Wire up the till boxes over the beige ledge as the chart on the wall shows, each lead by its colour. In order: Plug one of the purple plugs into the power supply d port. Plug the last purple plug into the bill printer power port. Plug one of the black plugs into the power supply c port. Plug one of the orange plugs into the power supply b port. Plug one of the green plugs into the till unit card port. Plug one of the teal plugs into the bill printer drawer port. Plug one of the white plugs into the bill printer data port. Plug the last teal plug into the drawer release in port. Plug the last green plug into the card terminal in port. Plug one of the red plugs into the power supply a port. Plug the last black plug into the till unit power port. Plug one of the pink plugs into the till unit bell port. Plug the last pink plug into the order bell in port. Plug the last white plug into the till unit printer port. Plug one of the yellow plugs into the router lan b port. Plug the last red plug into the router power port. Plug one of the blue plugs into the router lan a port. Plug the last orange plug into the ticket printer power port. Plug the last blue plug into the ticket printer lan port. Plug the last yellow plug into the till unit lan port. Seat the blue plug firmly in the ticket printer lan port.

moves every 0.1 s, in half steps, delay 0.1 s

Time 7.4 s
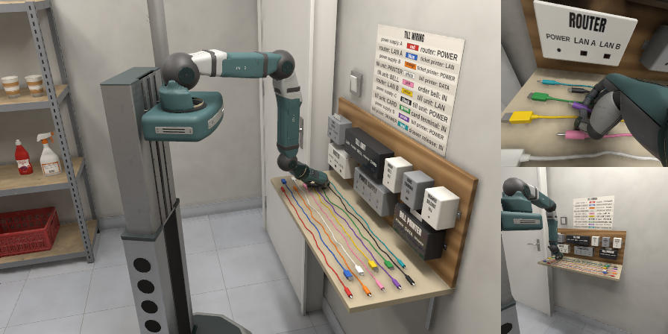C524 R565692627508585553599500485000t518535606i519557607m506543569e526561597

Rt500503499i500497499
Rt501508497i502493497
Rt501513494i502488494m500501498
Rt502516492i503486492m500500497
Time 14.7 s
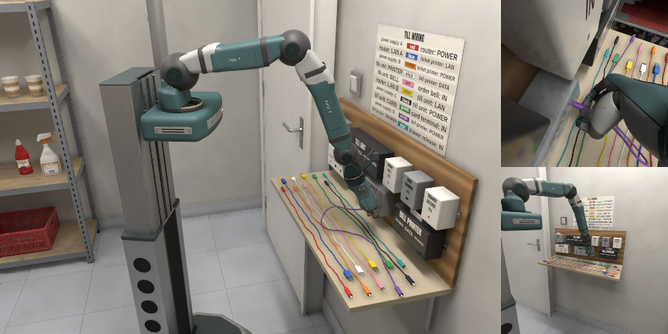C524 R598673548533576556517554417000t515536606i518557609m506545563e533541548

hold
R514498502
R507498501
R502498499500500500500
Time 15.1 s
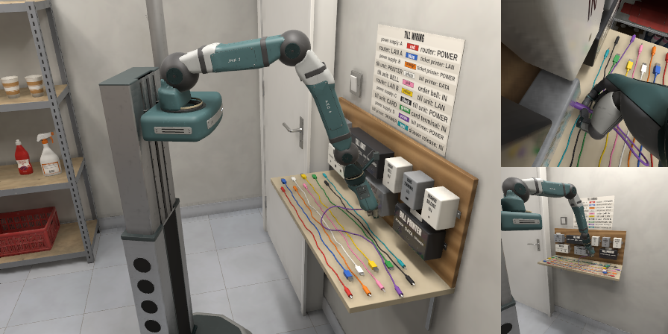C524 R598673548533576556517554417000t515536606i518557609m506545563e533541548

R496498500
R496498500
hold
hold
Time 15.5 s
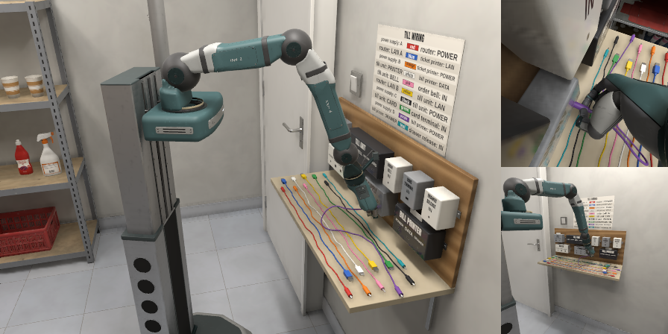C524 R598673548533576556517554417000t516536606i518556609m506545563e533540548

hold
hold
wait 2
Rt502512493i503487492
Rt500501499i500498499
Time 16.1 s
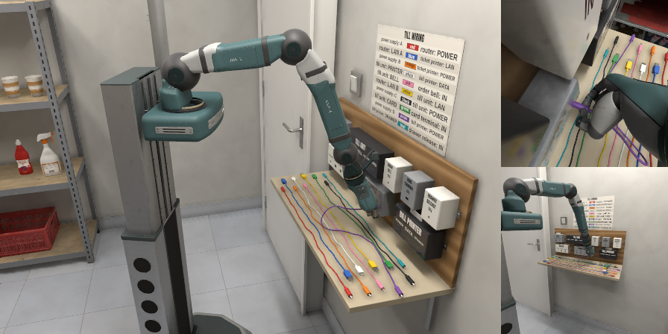C524 R598673548533576556517554417000t516536606i518556609m506545563e533540548

Rt500498500i500502500
Rt500495501i500504500
Rt500492501i499509499m500499502
Rt501492501m500499506
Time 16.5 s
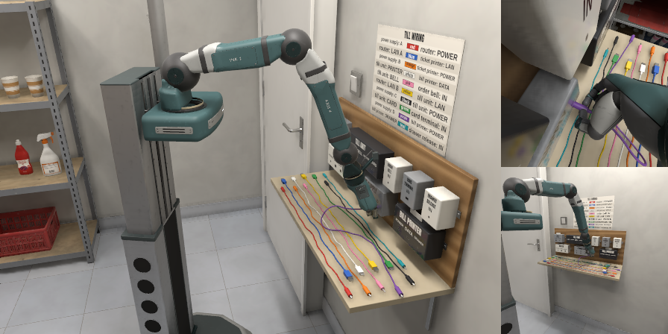C524 R598673548533576556517554417004t516533607i518560609m506545563e533540548

Rt501498499i499504499m500498507
Rt501501499m500499507
Rm500500505
Ri500499500
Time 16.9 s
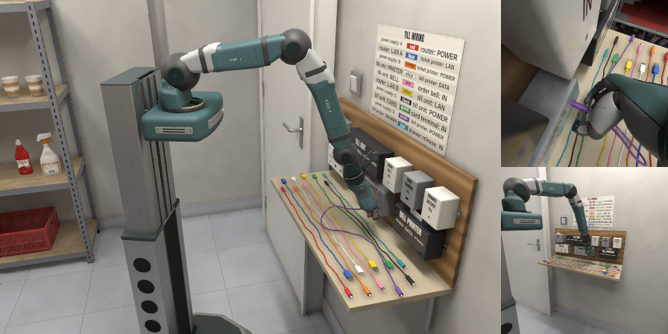C524 R598673548533576556517554417010t517529606i517565608m506543571e533540548

R496494495m500501502
R489478485500502500500
R476464486497498499500
R459460505493484499500
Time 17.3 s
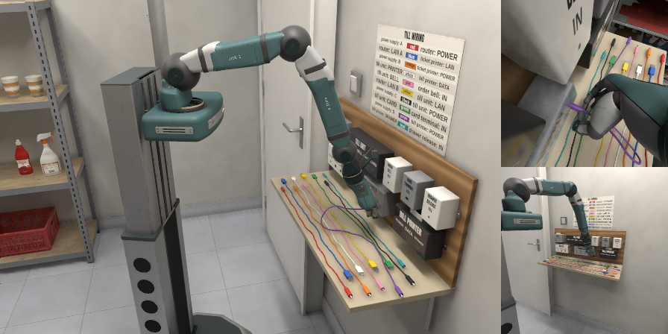C524 R596669546534576556517553417010t517530606i517565608m506544574e532537547

R449464527490474498500
R445478544488470499500
R442490552488466499500
R441496555488466497500
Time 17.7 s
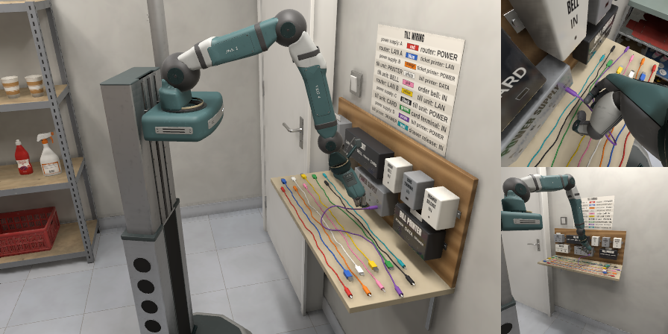C524 R583663554522580555537546419010t517530606i517565608m506544574e529526550

R443496554489466496500
R441498555489466496500
R443500554489466496500
R443502554490466498500
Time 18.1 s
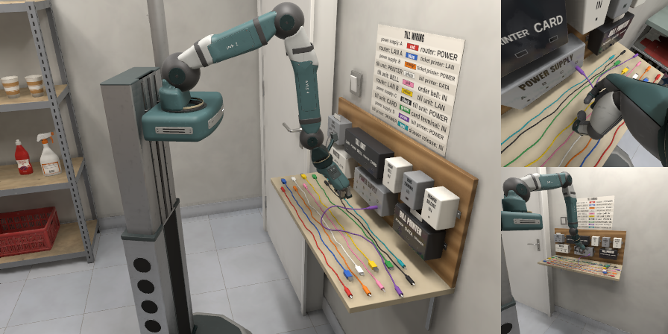C524 R571663563513584553555538426010t517529606i517565608m506544574e528523555

R445500553490466498500
R445500553489466496500
R447500552491466495500
R448500550489466496500
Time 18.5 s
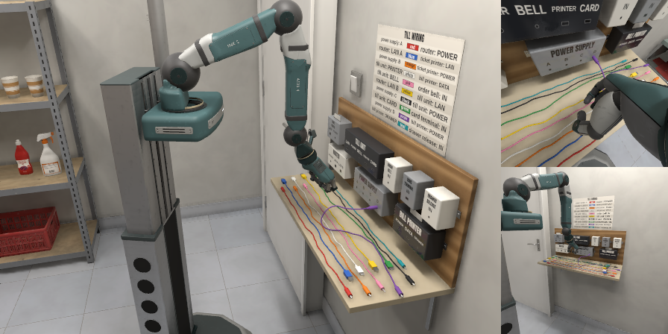C524 R557663575501588547576530442010t517529606i517565608m506544574e527521564

R448500550491466495500
R448500550491468495500
R449500549491468495500
R451502548491466495500
